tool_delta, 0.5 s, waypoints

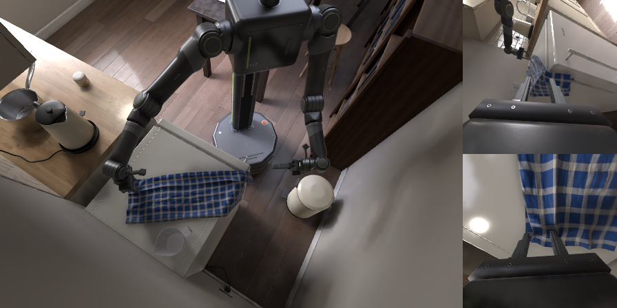R -437 1081 314, 0 100 0, 23 0 -97, 42. L 216 1047 395, -99 16 1, 15 95 26, 37. Camera 1103, 1 92 40, 100 -1 0

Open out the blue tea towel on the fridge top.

R497506497500500500492 L500500500501500500500
